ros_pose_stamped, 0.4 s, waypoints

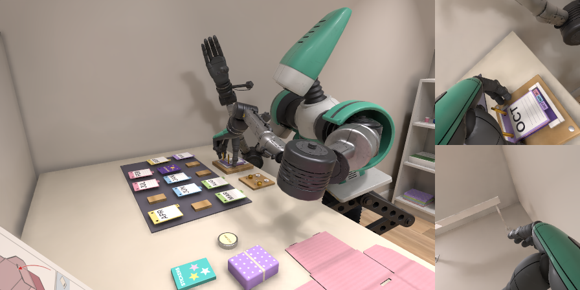R 451 -113 394, 27 88 39, 20 -45 87, 96, tips 15 -12 123, 21 106 124, 4 106 125, -13 107 122, -28 104 102. L 425 -34 30, 5 -1 -100, -35 94 -3, 70, tips 16 -4 125, 24 -89 126, 7 -90 125, -10 -40 64, -22 -39 58. Base. Camera 578 820 362, -13 -94 -31, -99 14 -1
right_pose: {position: {x: 0.4505, y: -0.1129, z: 0.3937}, orientation: {x: -0.171, y: -0.526, z: -0.833, w: 0.012}}
right_gripper: {position: 0.0960}
right_thumb: {thumb_x: 0.0150, thumb_y: -0.0121, thumb_z: 0.1231}
right_index: {index_x: 0.0211, index_y: 0.1057, index_z: 0.1242}
right_middle: {middle_x: 0.0040, middle_y: 0.1064, middle_z: 0.1253}
right_ring: {ring_x: -0.0125, ring_y: 0.1068, ring_z: 0.1216}
right_little: {little_x: -0.0282, little_y: 0.1044, little_z: 0.1022}
left_pose: {position: {x: 0.4254, y: -0.0337, z: 0.0301}, orientation: {x: -0.179, y: 0.983, z: -0.011, w: 0.024}}
left_gripper: {position: 0.0702}
left_thumb: {thumb_x: 0.0156, thumb_y: -0.0044, thumb_z: 0.1249}
left_index: {index_x: 0.0240, index_y: -0.0894, index_z: 0.1256}
left_middle: {middle_x: 0.0065, middle_y: -0.0897, middle_z: 0.1254}
left_ring: {ring_x: -0.0095, ring_y: -0.0401, ring_z: 0.0642}
left_little: {little_x: -0.0216, little_y: -0.0395, little_z: 0.0580}
base: {forward: 0.0000, left: 0.0000, turn_left: 0.000}

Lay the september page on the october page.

right_pose: {position: {x: 0.4503, y: -0.1130, z: 0.3939}, orientation: {x: -0.171, y: -0.526, z: -0.833, w: 0.012}}
right_thumb: {thumb_x: 0.0149, thumb_y: -0.0120, thumb_z: 0.1231}
right_index: {index_x: 0.0211, index_y: 0.1056, index_z: 0.1243}
right_middle: {middle_x: 0.0039, middle_y: 0.1063, middle_z: 0.1253}
right_ring: {ring_x: -0.0126, ring_y: 0.1067, ring_z: 0.1216}
right_little: {little_x: -0.0282, little_y: 0.1043, little_z: 0.1022}
left_pose: {position: {x: 0.4351, y: -0.0358, z: 0.0759}, orientation: {x: -0.179, y: 0.983, z: -0.011, w: 0.024}}
left_gripper: {position: 0.0712}
left_thumb: {thumb_x: 0.0146, thumb_y: -0.0033, thumb_z: 0.1249}
left_index: {index_x: 0.0240, index_y: -0.0903, index_z: 0.1256}
left_middle: {middle_x: 0.0065, middle_y: -0.0900, middle_z: 0.1254}
left_ring: {ring_x: -0.0095, ring_y: -0.0401, ring_z: 0.0662}
left_little: {little_x: -0.0215, little_y: -0.0395, little_z: 0.0583}
